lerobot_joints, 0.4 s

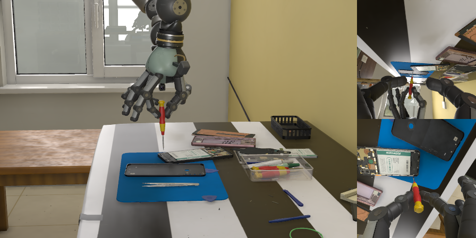R joints 99 -11 -123 102 -51 6 -6, 338 100 805, -10 4 -99, -89 -45 7, 5, tips 0 -12 144, 23 78 145, 0 11 146, -23 78 145. L joints 75 81 -118 111 -30 24 -64, 348 270 788, 0 -71 -71, 100 0 0, 29, tips 0 24 129, 23 -102 129, 0 -23 131, -23 -103 129. Torso joints 727. Base. Camera 321 -1054 1051, 4 97 -22, 100 -4 0
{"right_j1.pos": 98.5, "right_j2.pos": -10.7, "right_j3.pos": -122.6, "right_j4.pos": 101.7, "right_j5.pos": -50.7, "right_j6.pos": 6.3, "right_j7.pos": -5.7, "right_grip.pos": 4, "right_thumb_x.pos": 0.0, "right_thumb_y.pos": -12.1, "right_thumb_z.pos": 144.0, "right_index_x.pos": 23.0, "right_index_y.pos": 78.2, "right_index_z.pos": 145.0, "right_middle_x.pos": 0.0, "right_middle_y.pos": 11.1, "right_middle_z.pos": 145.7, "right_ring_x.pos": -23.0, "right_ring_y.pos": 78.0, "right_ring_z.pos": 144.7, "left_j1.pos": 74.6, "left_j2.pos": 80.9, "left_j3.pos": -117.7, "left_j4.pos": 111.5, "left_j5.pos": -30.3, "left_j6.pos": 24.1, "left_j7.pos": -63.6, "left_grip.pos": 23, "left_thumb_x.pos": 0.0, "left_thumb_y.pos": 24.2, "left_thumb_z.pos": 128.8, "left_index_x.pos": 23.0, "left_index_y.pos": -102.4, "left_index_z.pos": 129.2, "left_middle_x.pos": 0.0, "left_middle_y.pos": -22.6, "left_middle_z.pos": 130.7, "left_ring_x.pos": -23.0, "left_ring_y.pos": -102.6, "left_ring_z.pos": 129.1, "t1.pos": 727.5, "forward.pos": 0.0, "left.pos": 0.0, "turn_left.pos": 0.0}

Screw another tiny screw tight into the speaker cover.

{"right_j1.pos": 97.6, "right_j2.pos": -14.6, "right_j3.pos": -120.5, "right_j4.pos": 97.5, "right_j5.pos": -58.3, "right_j6.pos": 9.3, "right_j7.pos": -59.3, "right_grip.pos": 0, "right_thumb_x.pos": 0.0, "right_thumb_y.pos": 7.3, "right_thumb_z.pos": 134.4, "right_index_x.pos": 23.0, "right_index_y.pos": 77.9, "right_index_z.pos": 145.1, "right_middle_x.pos": 0.0, "right_middle_y.pos": -17.5, "right_middle_z.pos": 129.6, "right_ring_x.pos": -23.0, "right_ring_y.pos": 78.3, "right_ring_z.pos": 144.6, "left_j1.pos": 75.0, "left_j2.pos": 81.3, "left_j3.pos": -117.6, "left_j4.pos": 111.9, "left_j5.pos": -30.8, "left_j6.pos": 24.1, "left_j7.pos": -63.5, "left_grip.pos": 23, "left_thumb_x.pos": 0.0, "left_thumb_y.pos": 24.1, "left_thumb_z.pos": 128.8, "left_index_x.pos": 23.0, "left_index_y.pos": -101.6, "left_index_z.pos": 130.0, "left_middle_x.pos": 0.0, "left_middle_y.pos": -22.7, "left_middle_z.pos": 130.7, "left_ring_x.pos": -23.0, "left_ring_y.pos": -102.6, "left_ring_z.pos": 129.2, "t1.pos": 725.0, "forward.pos": 0.0, "left.pos": 0.0, "turn_left.pos": 0.0}
